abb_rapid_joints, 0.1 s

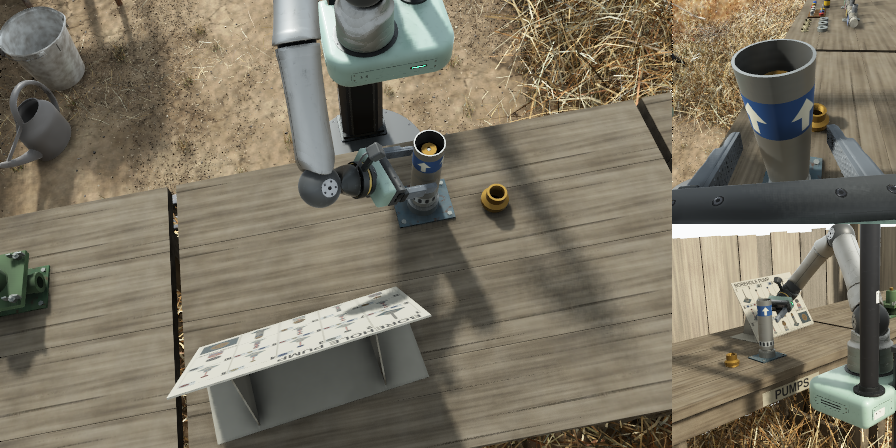R joints 35 44 24 92 38 86 46, 525 16 159, -24 88 -42, 97 26 0, 85. Torso joints 465. Base. Camera 1102 -170 1124, -45 1 -89, 17 98 -8
MoveAbsJ [35.3,44.2,24.3,92.2,38.2,85.7,45.9], vmax, fine, tool0;
g_MoveTo 84.8;
Set_torso [464.9];
Set_base [0.0,0.0,0.0];

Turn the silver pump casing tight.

MoveAbsJ [32.7,39.9,21.4,87.2,29.8,87.0,48.2], vmax, fine, tool0;
Set_base [0.0,0.2,0.0];
